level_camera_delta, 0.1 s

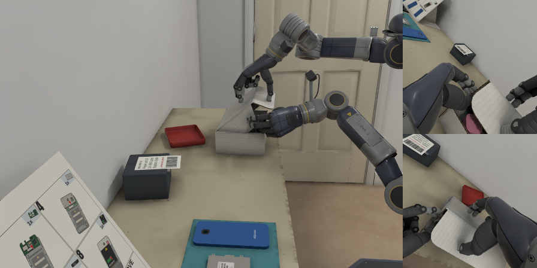R 154 329 1118, 1 100 -1, -99 1 15, 70, tips 14 4 124, 24 89 125, 7 89 125, -10 40 66, -21 39 59. L 142 378 1046, -76 30 57, 60 1 80, 4, tips 13 -35 125, 24 -54 126, 6 -53 124, -10 -43 56, -22 -42 51. Base. Camera 1343, -1 37 93, 100 4 0

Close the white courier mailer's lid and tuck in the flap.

R499502501500500501499t499500501i500500500r500500499l499500500 L507499493500500500506t501503500i500496500m500495500r500500500l501501500 B500500500
